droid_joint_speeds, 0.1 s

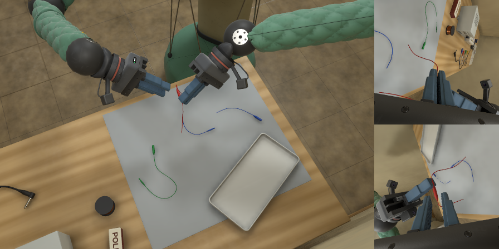R joints 67 18 -55 97 -73 73 40, 721 181 155, -30 80 -52, 34 -42 -84, 18. L joints -51 115 49 134 -138 39 -28, 711 241 140, 77 -35 -53, 41 -36 84, 3. Torso joints 531. Camera 1090 463 914, -37 -21 -90, -48 88 -1

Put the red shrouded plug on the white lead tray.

[0.20, 0.05, -0.16, -0.15, -0.09, 0.02, 0.88, 0.86, 0.34, 0.06, -0.30, -0.10, 0.52, -0.06, -0.70, 1.00, 0.000]
